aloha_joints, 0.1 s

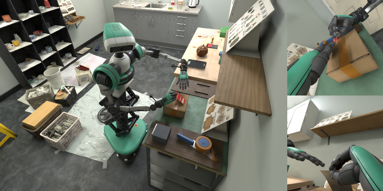R joints 5 1 -22 97 126 -27 -94, 557 81 1005, 47 85 -23, 47 -2 88, 0, tips 15 40 124, 22 51 125, 6 52 125, -11 43 56, -22 42 51. L joints 44 62 -39 91 114 -64 -67, 565 246 976, 10 -25 -96, -26 93 -27, 29, tips 55 -104 74, 27 -143 97, 4 -153 102, -17 -144 98, -40 -123 85. Torso joints 321. Base. Camera 785 -940 1930, -34 66 -67, 90 43 -4
[0.761, 1.083, -0.681, 1.584, 1.997, -1.113, -1.175, 0.30, 0.055, -0.104, 0.074, 0.027, -0.143, 0.097, 0.004, -0.153, 0.102, -0.017, -0.144, 0.098, -0.040, -0.123, 0.085, 0.091, 0.016, -0.385, 1.688, 2.201, -0.472, -1.649, 0.00, 0.015, 0.040, 0.124, 0.022, 0.051, 0.125, 0.006, 0.052, 0.125, -0.011, 0.043, 0.056, -0.022, 0.042, 0.051, 0.321, 0.000, 0.000, 0.000]

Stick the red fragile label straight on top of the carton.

[0.841, 0.950, -0.766, 1.527, 1.870, -1.096, -1.091, 0.30, 0.055, -0.104, 0.074, 0.027, -0.142, 0.098, 0.004, -0.153, 0.102, -0.017, -0.145, 0.098, -0.040, -0.123, 0.085, 0.094, 0.036, -0.399, 1.665, 2.260, -0.467, -1.676, 0.00, 0.017, 0.046, 0.122, 0.022, 0.047, 0.123, 0.006, 0.051, 0.125, -0.011, 0.043, 0.056, -0.021, 0.041, 0.052, 0.321, 0.000, 0.000, 0.000]
